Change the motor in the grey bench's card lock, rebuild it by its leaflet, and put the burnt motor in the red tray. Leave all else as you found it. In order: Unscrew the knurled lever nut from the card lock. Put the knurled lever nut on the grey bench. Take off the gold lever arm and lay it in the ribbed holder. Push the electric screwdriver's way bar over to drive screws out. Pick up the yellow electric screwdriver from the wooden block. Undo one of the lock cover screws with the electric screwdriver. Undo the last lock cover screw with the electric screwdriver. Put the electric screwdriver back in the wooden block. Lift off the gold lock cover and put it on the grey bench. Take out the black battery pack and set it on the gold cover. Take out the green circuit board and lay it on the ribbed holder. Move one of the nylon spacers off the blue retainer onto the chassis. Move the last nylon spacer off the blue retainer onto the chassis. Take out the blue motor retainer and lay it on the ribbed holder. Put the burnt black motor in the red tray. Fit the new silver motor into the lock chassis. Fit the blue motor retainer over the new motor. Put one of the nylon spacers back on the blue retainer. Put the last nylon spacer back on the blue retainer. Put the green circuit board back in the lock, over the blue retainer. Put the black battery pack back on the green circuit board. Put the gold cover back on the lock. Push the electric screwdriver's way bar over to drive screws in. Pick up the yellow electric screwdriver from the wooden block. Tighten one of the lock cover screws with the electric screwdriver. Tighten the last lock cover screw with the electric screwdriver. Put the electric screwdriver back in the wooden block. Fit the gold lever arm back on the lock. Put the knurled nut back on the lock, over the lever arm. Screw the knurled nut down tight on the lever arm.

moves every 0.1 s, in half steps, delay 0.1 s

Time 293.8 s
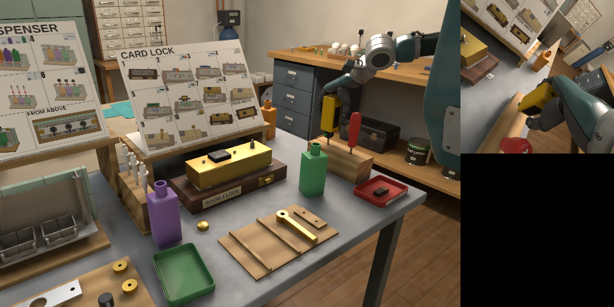C526 R577581480500600500441500581057t515510625i523583626m506583626r490541566l479539560e668518429

R496498497t500505500i500495500m500495500
R493500495m500494500
R493500495t500504500i500495500m500494500
Rt500504500i500495500m500494500
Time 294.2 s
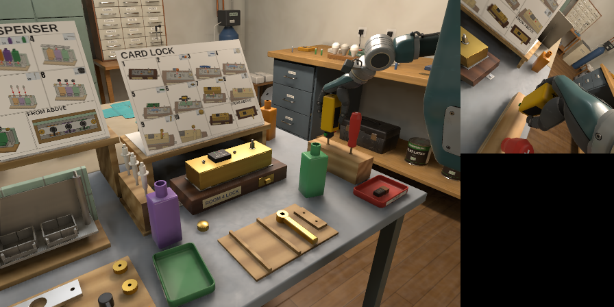C526 R576581480500600500441500581048t515515625i523578626m506578626r490541566l479539560e667518429

Rt500504500i500495500m500494500
R499498496t500504500i500495500m500500499
Rt500504500i500495500
Rt500501500i500499500m500498500
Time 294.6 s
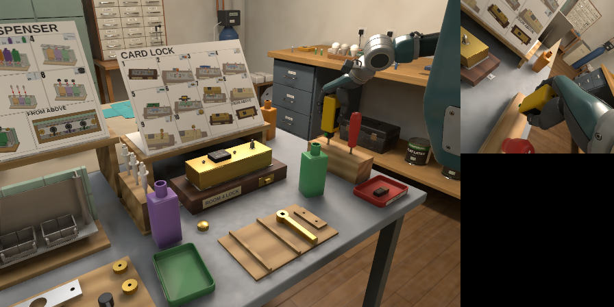C526 R576581480500600500441500581040t515518625i523573626m506574625r490541566l479539560e667518429

Rt501511498i500494499m500492499r500500499l500500499
Rt502522495i499489497m500487497r500500497l500500497
Rt503529492i499485496m500485495
R499496496r500500497
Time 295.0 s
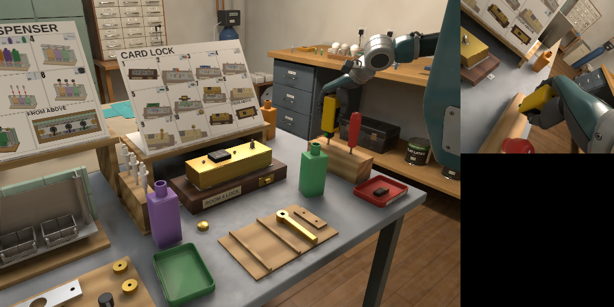C526 R576581480500600500441500581037t515520624i524572625m506572625r490541564l479539558e667518429

R499488496t502522495i499489498m499488497r500500497l501500498e502490500
R497476496t501521495m499489497l501501498
R498458498t502522494r500500497l501501498
R500448498t502525493i498487497m500487496r500500497l500500498
